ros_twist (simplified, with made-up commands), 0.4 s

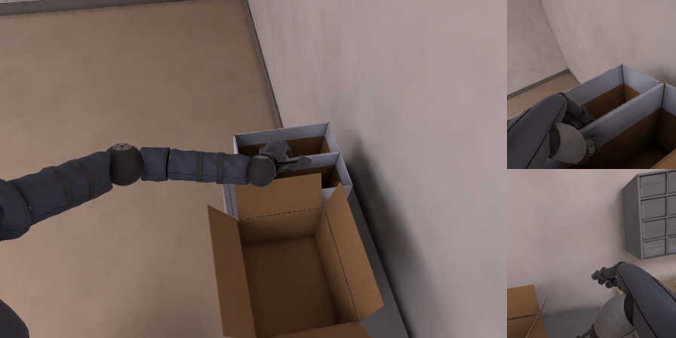R 536 -171 347, 54 62 -56, 84 -41 35, 96, tips 15 -12 123, 21 106 124, 4 106 125, -13 107 122, -28 104 102. L 703 490 175, 40 7 -91, -16 -98 -15, 4, tips 15 -38 124, 21 -59 124, 4 -56 125, -13 -53 121, -27 -56 109. Camera 477 -122 1087, 11 55 -82, 99 -17 2

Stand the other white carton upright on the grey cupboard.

right_twist: {linear: {x: 0.000, y: 0.000, z: 0.000}, angular: {x: 0.00, y: 0.00, z: 0.00}}
right_gripper: {position: 0.096}
right_thumb: {thumb_x: 0.000, thumb_y: 0.000, thumb_z: 0.000}
right_index: {index_x: 0.000, index_y: 0.000, index_z: 0.000}
right_middle: {middle_x: 0.000, middle_y: 0.000, middle_z: 0.000}
right_ring: {ring_x: 0.000, ring_y: 0.000, ring_z: 0.000}
right_little: {little_x: 0.000, little_y: 0.000, little_z: 0.000}
left_twist: {linear: {x: -0.001, y: -0.002, z: 0.001}, angular: {x: 0.00, y: 0.00, z: 0.00}}
left_gripper: {position: 0.012}
left_thumb: {thumb_x: -0.001, thumb_y: 0.042, thumb_z: 0.011}
left_index: {index_x: 0.001, index_y: -0.031, index_z: 0.007}
left_middle: {middle_x: -0.001, middle_y: -0.022, middle_z: 0.005}
left_ring: {ring_x: -0.002, ring_y: -0.016, ring_z: 0.002}
left_little: {little_x: 0.000, little_y: -0.013, little_z: 0.000}
